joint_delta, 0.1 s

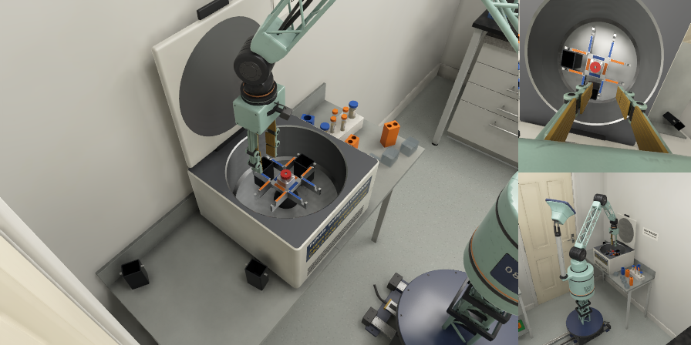R joints 67 39 104 -1 36 17, 319 -710 299, -1 -1 -100, 99 12 -1, 62. Torso joints 237. Base. Camera 875 -158 1167, -45 -46 -77, -66 74 -6

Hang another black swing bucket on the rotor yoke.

R470515458507511444500 B500500500
